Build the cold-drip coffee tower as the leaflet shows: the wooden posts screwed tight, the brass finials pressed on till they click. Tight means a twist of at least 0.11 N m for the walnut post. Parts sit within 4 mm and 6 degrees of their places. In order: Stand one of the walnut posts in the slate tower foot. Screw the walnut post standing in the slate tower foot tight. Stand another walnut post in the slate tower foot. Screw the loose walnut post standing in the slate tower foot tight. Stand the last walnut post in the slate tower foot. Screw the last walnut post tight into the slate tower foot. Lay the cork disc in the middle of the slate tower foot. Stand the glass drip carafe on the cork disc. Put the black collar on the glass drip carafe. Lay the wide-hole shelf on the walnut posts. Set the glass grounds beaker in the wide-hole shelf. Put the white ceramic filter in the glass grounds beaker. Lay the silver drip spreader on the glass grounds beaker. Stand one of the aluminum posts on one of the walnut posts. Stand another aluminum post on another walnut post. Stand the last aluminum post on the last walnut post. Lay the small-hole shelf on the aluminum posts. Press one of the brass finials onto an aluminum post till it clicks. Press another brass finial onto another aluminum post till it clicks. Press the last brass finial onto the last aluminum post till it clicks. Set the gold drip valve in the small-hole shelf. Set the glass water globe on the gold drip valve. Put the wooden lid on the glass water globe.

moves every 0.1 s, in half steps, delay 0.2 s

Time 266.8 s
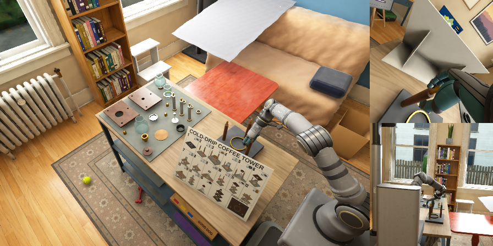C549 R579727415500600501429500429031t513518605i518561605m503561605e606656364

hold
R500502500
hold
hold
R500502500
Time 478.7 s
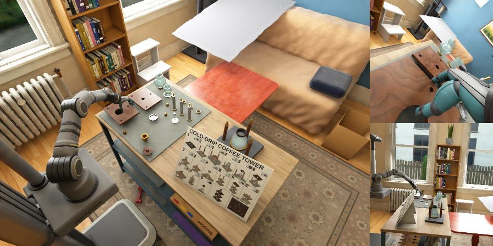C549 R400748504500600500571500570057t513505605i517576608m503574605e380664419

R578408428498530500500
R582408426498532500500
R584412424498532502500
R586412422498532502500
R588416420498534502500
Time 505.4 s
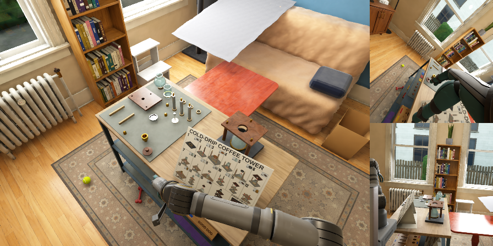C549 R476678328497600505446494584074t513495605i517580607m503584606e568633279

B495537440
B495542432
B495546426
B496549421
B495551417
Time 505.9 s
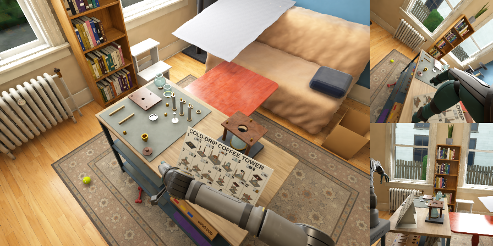C549 R481678343498600506465494593074t513495605i517580607m503584606e560633275

B495553414
B495554412
B495555411
B495555412
B495554414
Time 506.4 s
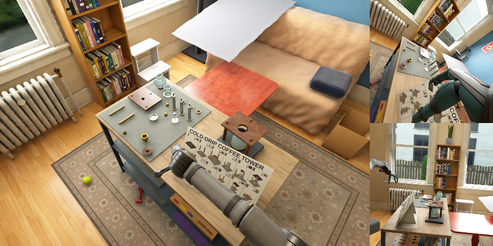C549 R492678361500600506494494600074t513495605i517580607m503584606e548633273

B496552417
B496549420
B495546425
B495542431
B496538438
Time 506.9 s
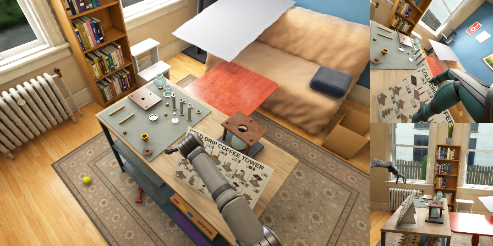C549 R507678376502600506522494597074t513495605i517580607m503584606e536633275

B497533447
B497527455
B497521464
B497516473
B498511483
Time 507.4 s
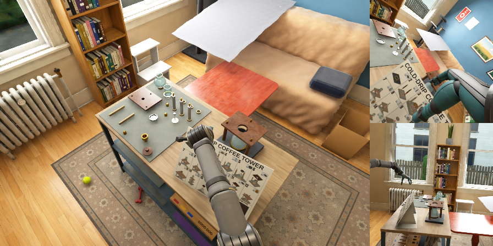C549 R518678382503600506540494592074t513495605i517580607m503584606e530633279

hold
B499504498
B499508499
B498514497
B498521495
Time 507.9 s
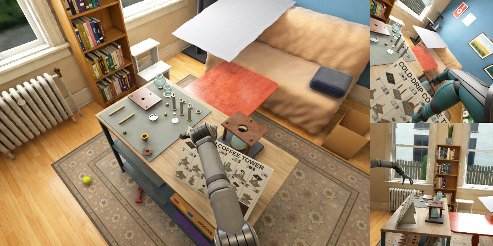C549 R520678382503600506543494590074t513495605i517580607m503584606e528633279

B497527494
B496533492
B495538491
B495543489
B495548488
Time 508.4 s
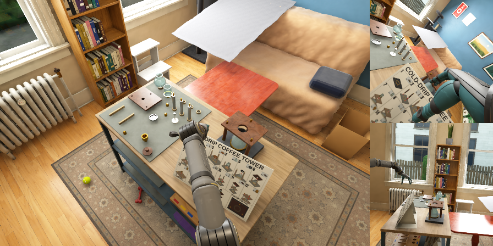C549 R509678385503600506545494589074t513495605i517580607m503584606e515633282

B494554487
B494558486
B493562485
B493566484
B493570483
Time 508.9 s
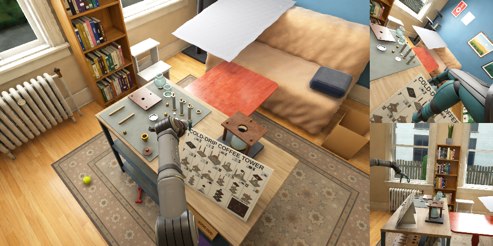C549 R489678391503600505549494587074t513495605i517580607m503584606e490633288

B493572483
B492574482
B492577481
B492579481
B492579481
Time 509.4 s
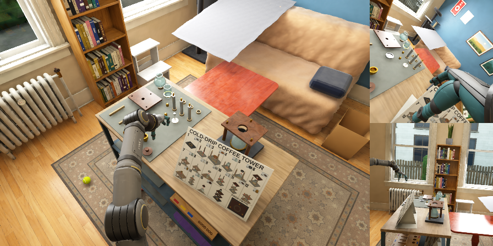C549 R464679399503600505554494584074t513495605i517580607m503584606e458635299

B492580480
B492580480
R502500508 B492580480
B492579481
B492578481
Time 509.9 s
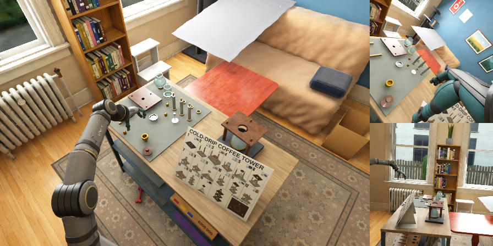C549 R436679411504600505559494580074t513495605i517580607m503584606e423636312

R504500506 B492576482
B492573482
B493571483
B493568483
B493565484
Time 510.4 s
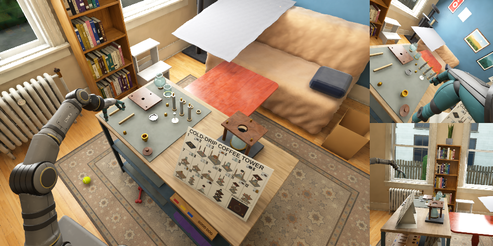C549 R411678424504600505564494576074t513495605i517580607m503584606e392636326

B493560485
B494556486
B495552487
B495547489
B496541490
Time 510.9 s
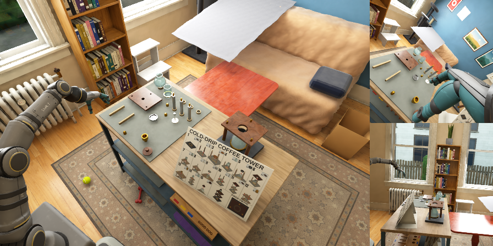C549 R391679436504600504568494573074t513495605i517580607m503584606e367636338

B497536491
B498530491
B498524493
B499518495
B499513497
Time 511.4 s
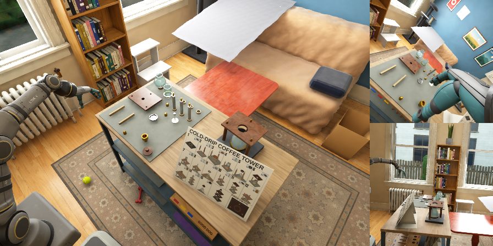C549 R380678443505600504570494571074t513495605i517580607m503584606e353634344

R504502500
B499504499
B499506499
B498512497
B498518495
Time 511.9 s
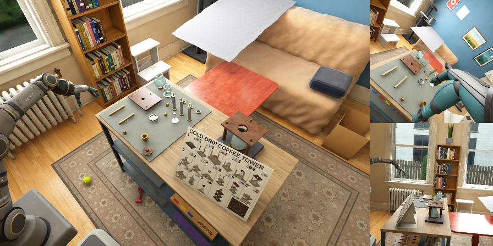C549 R378678445504600504571494570074t513495605i517580607m503584606e350634346

B497525493
B496531492
B495536490
B494541489
R504502500 B494547487
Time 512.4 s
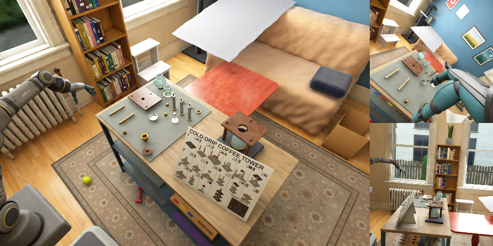C549 R370678450505600504573494568074t513495605i517580607m503584606e340633352

B494552486
B494557485
B494560484
B494564482
B494568481
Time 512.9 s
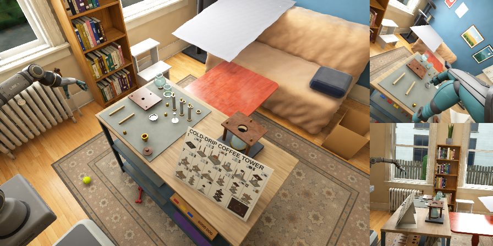C549 R356679461505600504576494565074t513495605i517580607m503584606e319633364

B493572480
B492574480
B491576479
B491578478
B491579477
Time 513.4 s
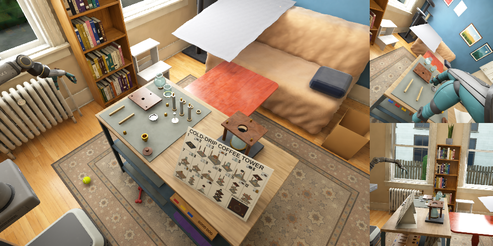C549 R336679479505600503580494559074t513495605i517580607m503584606e293633384

B491580478
B491580478
B492580478
B492579478
B492578478
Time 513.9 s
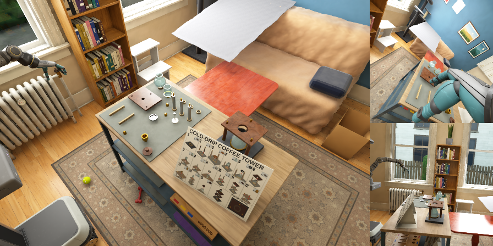C549 R316679499505600503585494553074t513495605i517580607m503584606e265633407

B492576479
B492574479
B492572480
B492569481
B493565482
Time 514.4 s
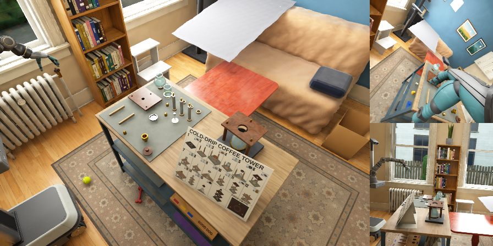C549 R298679519506600503588494546074t513495605i517580607m503584606e241633432

B494561483
B494557484
B494552486
B494547487
B495542488
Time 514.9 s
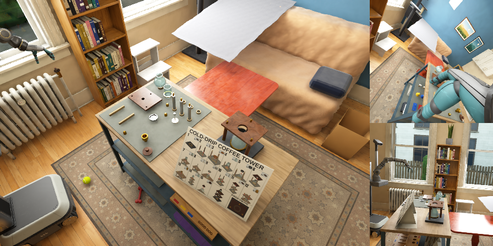C549 R285679537506600502591494541074t513495605i517580607m503584606e223633453

B496537489
B498532491
B498526493
B499520494
B500513495
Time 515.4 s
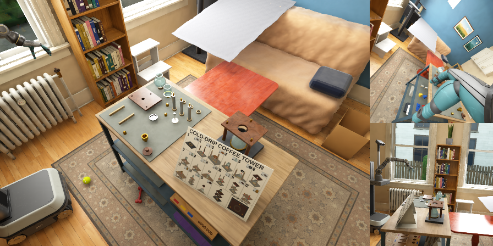C549 R277678546506600502592494538074t513495605i517580607m503584606e213633466

B501507497
B501504497
B500505493
B500510485
B500515476
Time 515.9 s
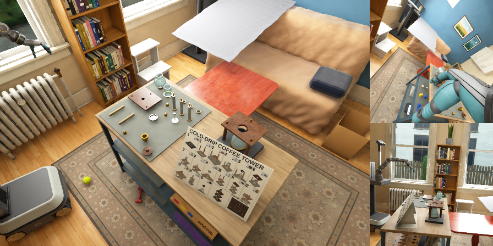C549 R277678548506600502593494537074t513495605i517580607m503584606e212634470

B501521468
B501525461
B500530454
B499534446
B500539440
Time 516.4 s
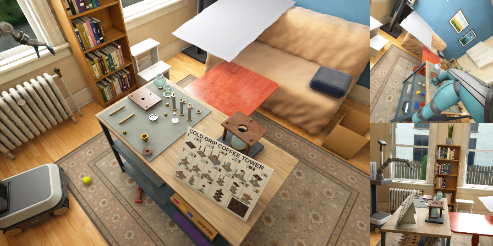C549 R286678546506600502596494526074t513495605i517580607m503584606e212635477

B501543434
B502546428
B502549423
B503552419
B503555416
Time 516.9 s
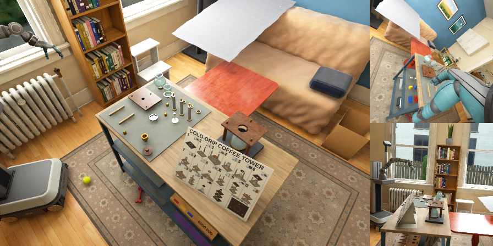C549 R303678539506600500600494502074t513495605i517580607m503584606e215635488

B503556413
R506502504 B504558411
B504558409
B504559409
B504558409
